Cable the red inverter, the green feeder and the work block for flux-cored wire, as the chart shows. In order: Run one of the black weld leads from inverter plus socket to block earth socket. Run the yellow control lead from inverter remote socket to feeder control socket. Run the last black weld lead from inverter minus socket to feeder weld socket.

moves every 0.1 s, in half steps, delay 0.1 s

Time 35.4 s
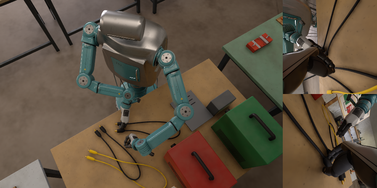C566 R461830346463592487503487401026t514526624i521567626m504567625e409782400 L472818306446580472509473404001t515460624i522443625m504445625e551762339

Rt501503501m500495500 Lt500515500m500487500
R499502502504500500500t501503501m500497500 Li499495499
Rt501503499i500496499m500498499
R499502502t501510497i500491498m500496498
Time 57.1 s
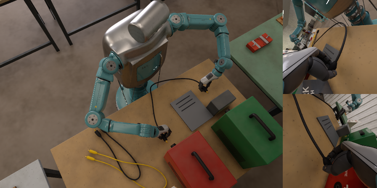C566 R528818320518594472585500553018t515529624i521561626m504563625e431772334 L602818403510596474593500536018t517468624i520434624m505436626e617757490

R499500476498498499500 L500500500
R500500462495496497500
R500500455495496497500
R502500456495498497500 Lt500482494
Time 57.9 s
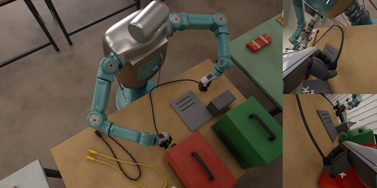C566 R529819308521593469583500555018t515529624i521561626m504563625e435772333 L602818402510596474593500536018t518468624i519434624m505437626e617757490

R507498488
hold
hold
hold
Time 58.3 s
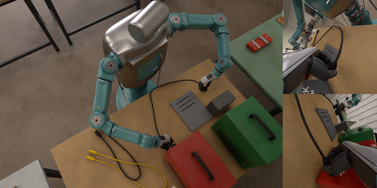C566 R531819306521593469583500555017t516529624i521562626m504562625e437772333 L602818403510596474593500536018t518468624i519433624m505437626e617757490

Rt501525491i499481493m500494497
R501500498t502534486i499476489m500491496
R504500493t502535485i498475489m500490496
R506500487t502536484i499473488m500489496
R505498484i497474489
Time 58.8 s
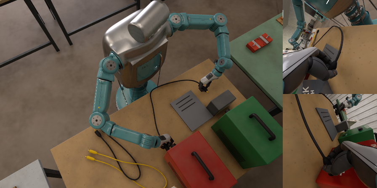C566 R531819306521593469583500555017t516530624i522561626m504562625e437772333 L602818403510596474593500536018t518468624i519433624m505437626e617757490

R508498484i494477490m501490496 Lt497482493m500509497
R507498481i497474489
R507498478
R506498475
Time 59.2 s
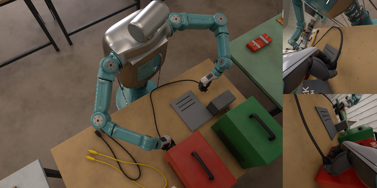C566 R532819304520593469583500555016t517530624i523561626m504562625e440772333 L602818403510596474593500536018t518467623i519433624m505436626e617757490

R507496474
R506496475t502535484i496473487m500488495
hold
hold
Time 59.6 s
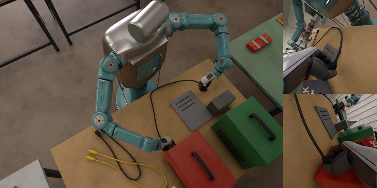C566 R532818302520593470583500556016t518531624i524562627m505563625e441772332 L602818403510596474593500536018t518467623i519433624m505436626e617757490

hold
R502498489
R499500497
R498500503
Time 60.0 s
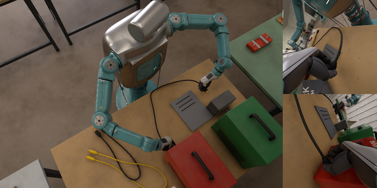C566 R532818302521593469583500556016t519530624i525561626m505562625e441772332 L602818403510596474593500536018t518467623i519433624m505436626e617757490

R497502508
R497502508
hold
R498500506
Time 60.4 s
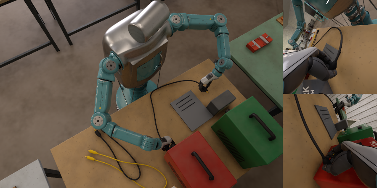C566 R532819303521592468584500555016t517530624i525561626m504562625e439772333 L602818402510596474593500536018t518467623i519433624m505436626e617757490

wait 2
R501500503t502519494i497487496m500494498 L510500492504504500500
R502500501t501500500i500499500m500499500 L521500482506510502500t496483494
Rt500499500i500501500m500501500 L534502472511516502500
R500500500t500499500i501501500m500502500 L540504466514518504500
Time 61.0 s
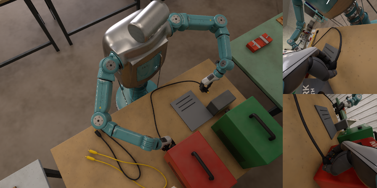C566 R532818303521593468584500555018t517529625i524562627m504562625e440772333 L604818401509597476594500533018t518467623i519433624m505436626e618758486

Rt500499500i500502500m500503500 L540502463512518503500
Ri500503500m500503500 L533502466511514502500
Rt499493499i500510499m500508500 L524500473506508502500
R500498500t498493499i498509499m500508500 L516500479
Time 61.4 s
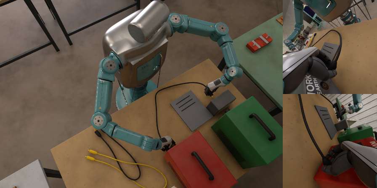C566 R532818303521593469583500555023t517527625i525564627m504565625e440772333 L612819394504599484598500522018t517467623i519433624m505436626e617760471

R498488503t498495499i497506499m500505500 L512500484
R495474508t499499500 L509500489
R490458515 L505498492
R489450517i499500500
